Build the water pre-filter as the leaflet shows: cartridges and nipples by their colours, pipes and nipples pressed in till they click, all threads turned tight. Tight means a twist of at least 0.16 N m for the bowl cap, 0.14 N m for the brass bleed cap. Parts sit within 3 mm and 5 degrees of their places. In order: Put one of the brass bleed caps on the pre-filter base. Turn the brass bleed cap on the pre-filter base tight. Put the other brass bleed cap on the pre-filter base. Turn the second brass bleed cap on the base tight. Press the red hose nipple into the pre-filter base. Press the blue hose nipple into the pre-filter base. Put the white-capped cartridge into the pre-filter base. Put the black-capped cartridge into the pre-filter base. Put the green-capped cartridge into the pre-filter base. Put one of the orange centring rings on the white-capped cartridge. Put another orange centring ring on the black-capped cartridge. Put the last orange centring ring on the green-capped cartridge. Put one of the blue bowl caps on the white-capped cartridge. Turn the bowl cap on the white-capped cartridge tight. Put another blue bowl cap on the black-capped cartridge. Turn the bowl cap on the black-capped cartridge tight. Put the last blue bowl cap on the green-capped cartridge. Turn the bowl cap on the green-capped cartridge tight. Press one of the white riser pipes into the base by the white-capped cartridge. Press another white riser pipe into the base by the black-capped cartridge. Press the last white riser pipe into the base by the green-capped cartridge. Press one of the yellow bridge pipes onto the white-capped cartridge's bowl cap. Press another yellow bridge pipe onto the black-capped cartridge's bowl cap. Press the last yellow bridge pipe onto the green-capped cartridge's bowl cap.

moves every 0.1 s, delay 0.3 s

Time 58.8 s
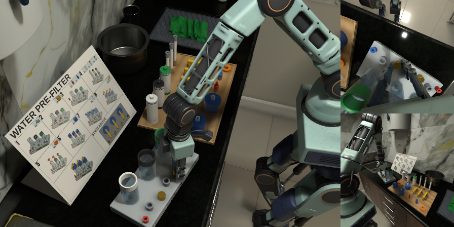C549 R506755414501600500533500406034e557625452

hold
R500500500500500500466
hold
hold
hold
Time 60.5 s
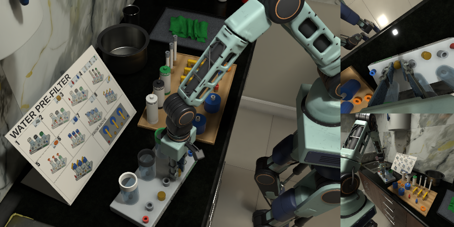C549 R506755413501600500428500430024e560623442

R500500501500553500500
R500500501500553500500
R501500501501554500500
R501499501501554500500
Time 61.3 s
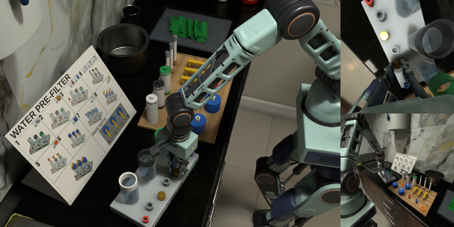C549 R505756413500600499435501576024e565622427

R501499501500553500500
R502499501500553500500
R502499501500553500500
R502499500500553500500
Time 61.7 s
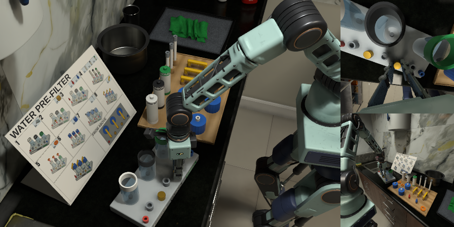C549 R505756413501600499511501599024e568624419

R502499500500553499500
R502499500500553499500e506508479
R502499500500553500500
R502499500501553500500
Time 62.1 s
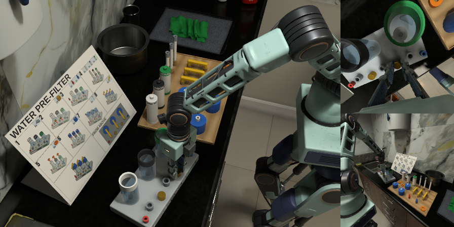C549 R505756414501600499579500561024e570626412

R501499500501553499500
R501499500500553500500
R501499500501553500500
R501499500501554499500
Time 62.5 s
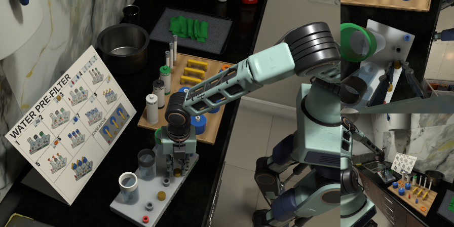C549 R505756414501600499599499484024e572630403

R501499500500549500500e506513482
R501499500500536500500
R501499500500522500500
R501499500500510500500
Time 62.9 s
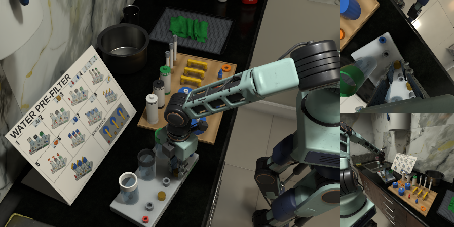C549 R505756414500600499558499419024e575635396

hold
hold
R501499500500501499510
hold
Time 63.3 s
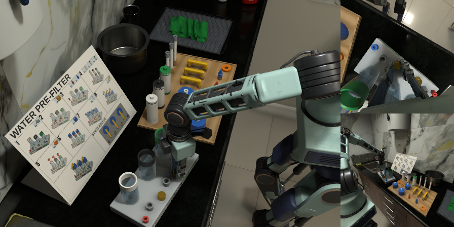C549 R505756414500600499541499409024e575637394

R501499500500500500500
R500500500
R500498500
R500492500
R501483502500500500496
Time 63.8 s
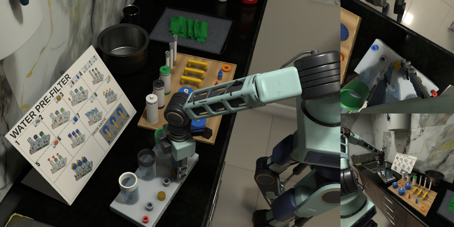C549 R506756414501600499541499409034e575637394

R504472506500498500500
R511468514501495499500
R521474528501491499500
R529484541501488499500
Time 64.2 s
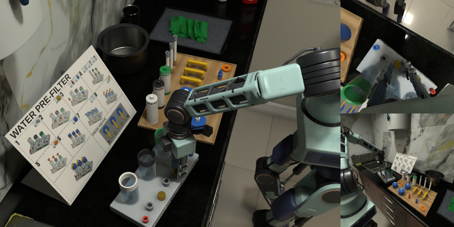C549 R506750414501600499541499409031e578632396

R533490549501485498500
R533493553501484498500e509478527
R531494555501483498500
R528494557502484498500
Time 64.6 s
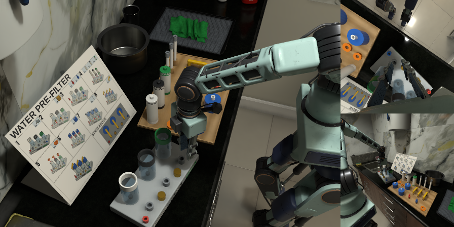C549 R516740428501600501555500416030e585620406

R525494559502484498500
R521494559502483498500
R517494560503483499500
R514494562503484499500
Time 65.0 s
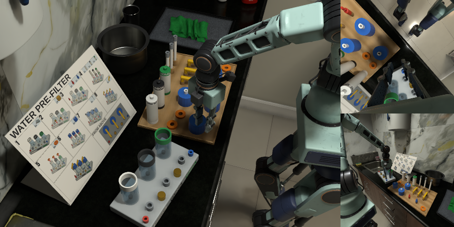C549 R529737453503600502574499433030e588612420

R512495563503485499500
R509500562502486499500
R509510560502487499500
R510519554502490499500
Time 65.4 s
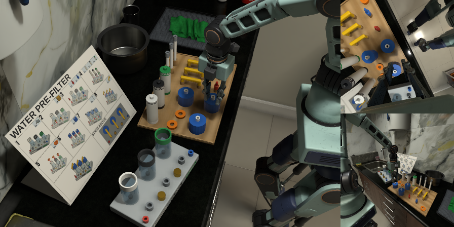C549 R537735479503600505588500453030e586608433

R511526541
R509526529501498500500
R505519518
R503511510
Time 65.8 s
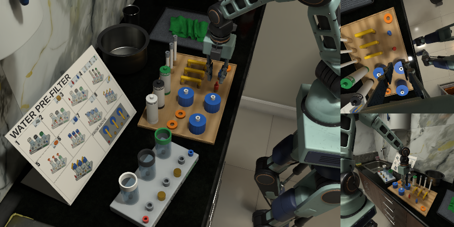C549 R541740504503600507595499469030e574612446

R502505504
hold
hold
hold
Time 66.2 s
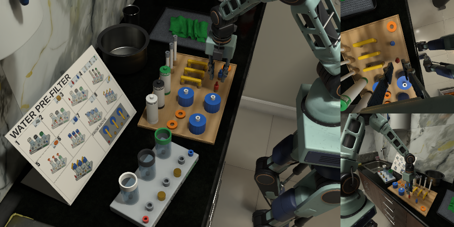C549 R543748511503600507595499470030e569615451

hold
hold
R499499499
hold
hold
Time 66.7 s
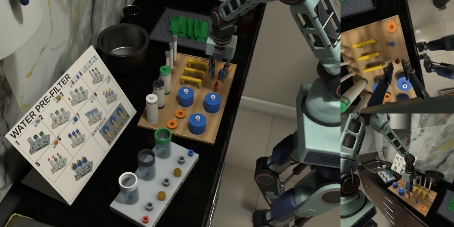C549 R543748511503600508595500470030e570615451

hold
R500506500e494504498
R501512500e491506501
R501519500501500500500
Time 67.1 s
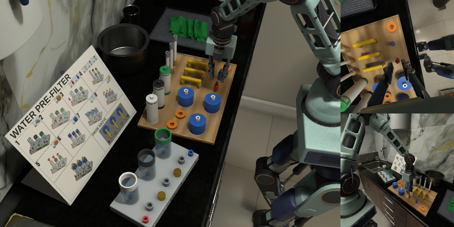C549 R543748511503600508595500470030e570615450

R500523500
R500521500
R500515500
R501507500
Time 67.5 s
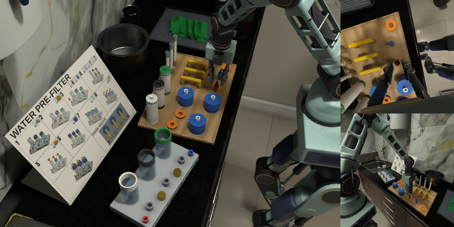C549 R543755511503600509595500470030e564619452

hold
hold
R500500500500500500470
hold
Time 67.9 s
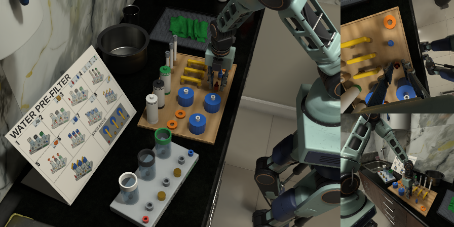C549 R543759511503600509595500470030e562621454

hold
hold
hold
hold
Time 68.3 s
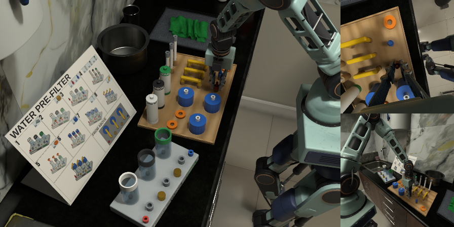C549 R543759511503600509595500470017e562621454

hold
hold
R500493500
R499484500
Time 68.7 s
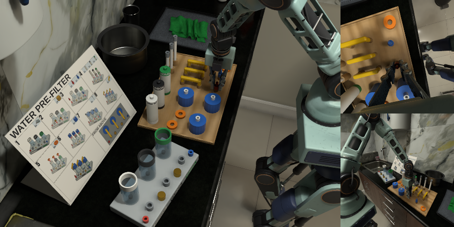C549 R543759511503600509595500470016e562621454

R499472496
R497463489
R494464472
R490471456
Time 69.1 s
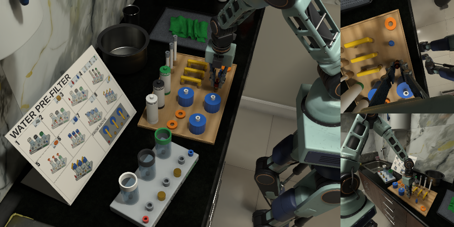C549 R543752510502600509595500470016e567617451

R486482445
R483491439
R482496438499499500500
R481496438
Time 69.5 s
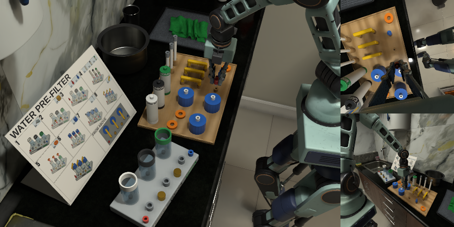C549 R539739493503600509595500470016e580610438

R480496439e509504472
R478496438
R475496440
R474496441499499500500
